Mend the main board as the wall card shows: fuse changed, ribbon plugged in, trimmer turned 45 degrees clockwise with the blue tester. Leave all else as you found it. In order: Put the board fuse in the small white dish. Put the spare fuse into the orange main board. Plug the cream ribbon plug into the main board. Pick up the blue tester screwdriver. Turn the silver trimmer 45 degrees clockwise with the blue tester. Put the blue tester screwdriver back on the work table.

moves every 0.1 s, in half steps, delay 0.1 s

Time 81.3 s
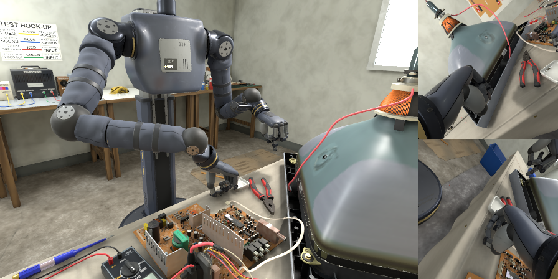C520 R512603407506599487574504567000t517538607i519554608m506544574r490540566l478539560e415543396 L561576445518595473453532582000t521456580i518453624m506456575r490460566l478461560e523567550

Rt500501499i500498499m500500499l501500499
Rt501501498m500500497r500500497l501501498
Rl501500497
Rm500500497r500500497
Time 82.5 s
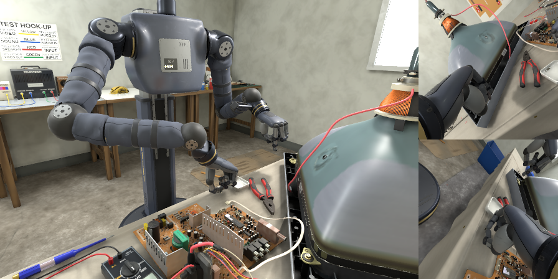C520 R511599406506599486578504562000t517538606i519554608m506544569r490541562l479539556e413542396 L561576445518595473453532582000t521456580i518453624m506456575r490460566l478461560e523567550

R493498495500536497500
R495500497500536497500
R496500495500536497500
R494500492499536496500
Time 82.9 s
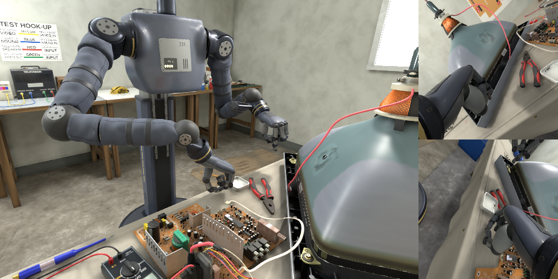C520 R510599405504599485592502540000t517538606i519554608m506544568r490541561l478540555e409543397 L561576445518595473453532582000t521456580i518453624m506456575r490460566l478461560e523567550

R492500494497536497500
R493498495499536498500
R496498495500536497500
R495500494500536497500
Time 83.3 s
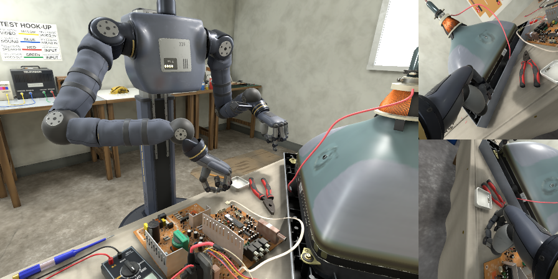C520 R509599404502599484599500514000t517538606i519554608m506544568r490541561l478540555e405548402 L561576445518595473453532582000t521456580i518453624m506456575r490460566l478461560e523567550

R493500495499536498500
R493500495499536498500
R493500495499536498500
R493500495499536498500
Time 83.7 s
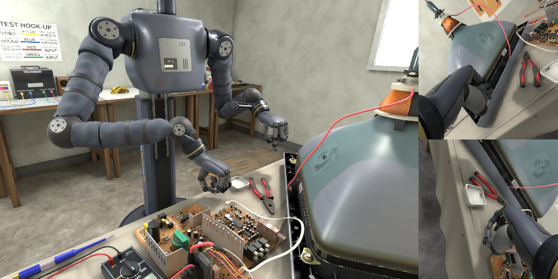C520 R507599403499599484599498487000t517538606i519554608m506544568r490541561l478540555e404553407 L561576445518595473453532582000t521456580i518453624m506456575r490460566l478461560e523567550

R495500494497538497500
R496498495499536496500
R493500495500536497500
R495500494499536498500
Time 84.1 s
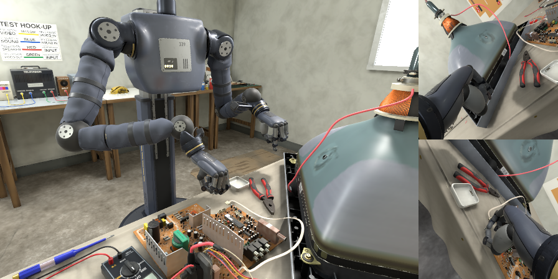C520 R506598401497599484592496460000t517538606i519554608m506544568r490541561l478540555e404558414 L561576445518595473453532582000t521456580i518453624m506456575r490460566l478461560e523567550

R495500494499536498500e516518523
R495498494499536498500
R493500495499536498500
R493500495499536498500
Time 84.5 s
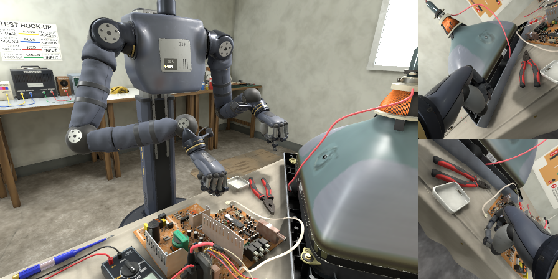C520 R505598400495599485578495437000t517538606i519554608m506544568r490541561l478540555e407562420 L561576445518595473453532582000t521456580i518453624m506456575r490460566l478461560e523567550

R495500494499536498500
R496502495500532497500
R496506495499524498500
R496512498500514500500
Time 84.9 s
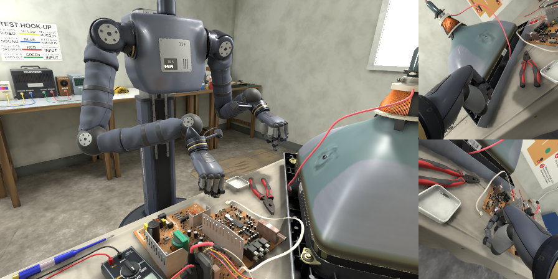C520 R503599399493599486560493420000t517538606i519554608m506544568r490541561l478540555e411566426 L561576445518595473453532582000t521456580i518453624m506456575r490460566l478461560e523567550

R499516498
R500516500
R501516502
hold
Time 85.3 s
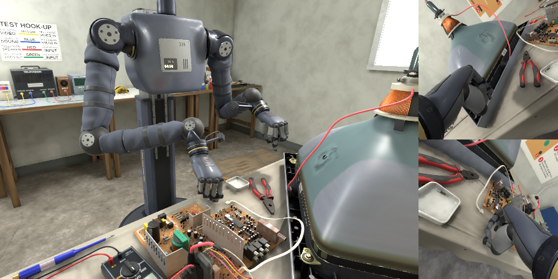C520 R503602399492599487556493418000t517538606i519554608m506544568r490541561l478540555e412567428 L561576445518595473453532582000t521456580i518453624m506456575r490460566l478461560e523567550

R500504500
hold
Rt501502499i501497498
Rt501501500i501498499
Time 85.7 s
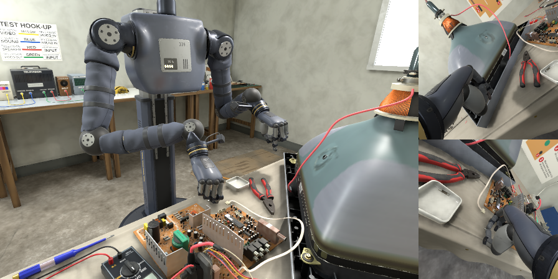C520 R503603399493599487556493418000t517538606i519554608m506544568r490541561l478540555e412567428 L561576445518595473453532582000t521456580i518453624m506456575r490460566l478461560e523567550

Rt500501500i500499500
Rt500499500i500501500
Rt499498500i499503500
Rt500496500i499504500
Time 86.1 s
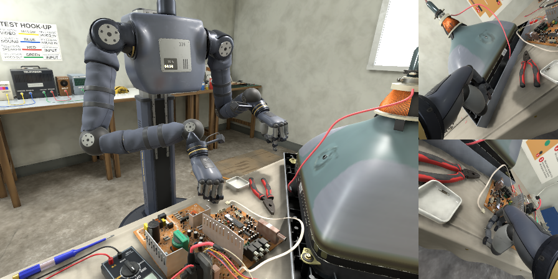C520 R503603399493599487556493418000t517538606i519554608m506544568r490541561l478540555e412567428 L561576445518595473453532582000t521456580i518453624m506456575r490460566l478461560e523567550

Rt500495500i499505500
Ri499507500m500500502r500500502l500500502
Ri499506500r500499503l500499503
Ri499503500m500500502
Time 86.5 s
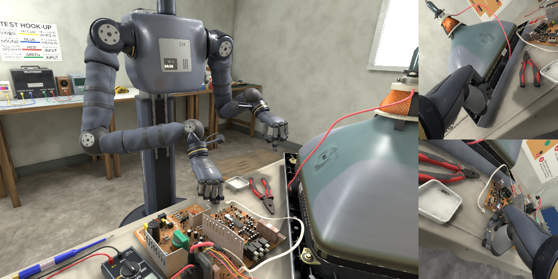C520 R503603399492599487556493418004t517533606i518561608m506544569r490541562l478540556e412567428 L561576445518595473453532582000t521456580i518453624m506456575r490460566l478461560e523567550

Ri500499500m500500502r500500502l501499503
Ri500499500m500500502r500500502
Ri500499500m500500502
Rm500500502
R500498500t501499501m500500502
R499496498503498495500m500500502
R497494497509496490500
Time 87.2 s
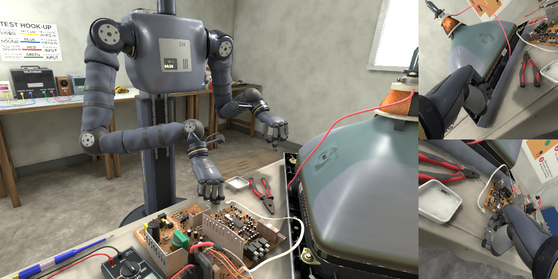C520 R503603399492599487556493418005t517532606i518562608m506544573r490540566l479539560e412567428 L561576445518595473453532582000t521456580i518453624m506456575r490460566l478461560e523567550

R496496495514494483500t500501500
R493498495519494479500
R493500495521494478500e457488486
R495500494521492478500
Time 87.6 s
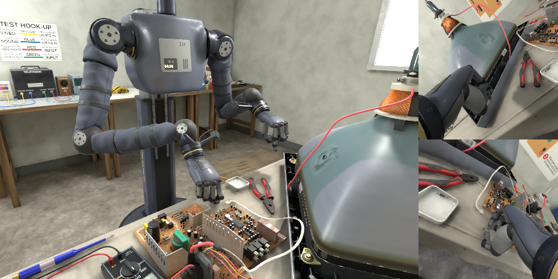C520 R503602398504600497559495419005t518533607i518562608m506543574r490540566l479539560e406566427 L561576445518595473453532582000t521456580i518453624m506456575r490460566l478461560e523567550

R495500494519492479500
R495500494517494480500
R496500495510496487500
hold
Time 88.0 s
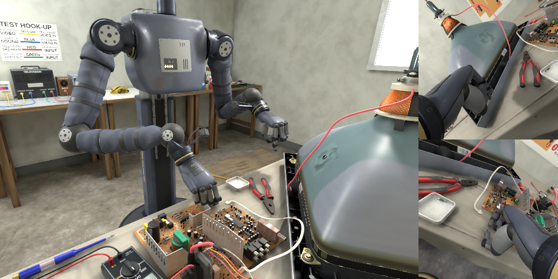C520 R502602398519598511562497422005t518533607i518562608m506543574r490540566l479539560e398563425 L561576445518595473453532582000t521456580i518453624m506456575r490460566l478461560e523567550

hold
hold
R501506502
R500510503
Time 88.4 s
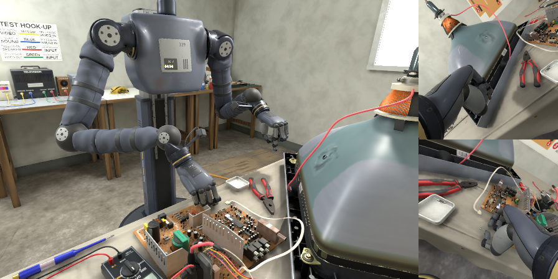C520 R502602397521597512563496422005t518533607i518562608m506543574r490540566l479539560e397563424 L561576445518595473453532582000t521456580i518453624m506456575r490460566l478461560e523567550

hold
Rt500499500
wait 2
R500502500t500504500i501495500
hold
Ri501495500
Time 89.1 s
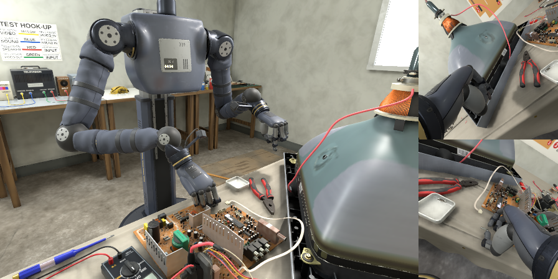C520 R502603398521597512563496422004t518534606i518561608m506543574r490540566l479539560e397563425 L561576445518595473453532582000t521456580i518453624m506456575r490460566l478461560e523567550

Ri500495500
Ri500495500
Rt499497501i500495500
Rt500499500i501498499
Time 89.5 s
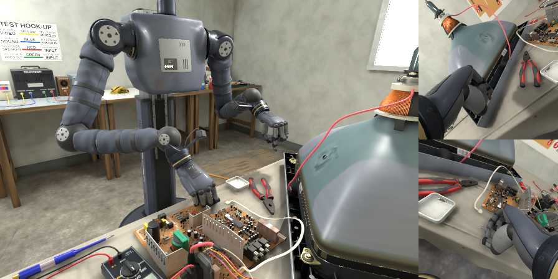C520 R502603398521597512563496422000t518537606i519554608m506544574r490540566l479539560e397563425 L561576445518595473453532582000t521456580i518453624m506456575r490460566l478461560e523567550

Rt500502499i501497498m500500497r500500498l500500498
Rr500500497l500500497
Rt500504499i500497499m500500497
Rm500500497r500500497l501500497
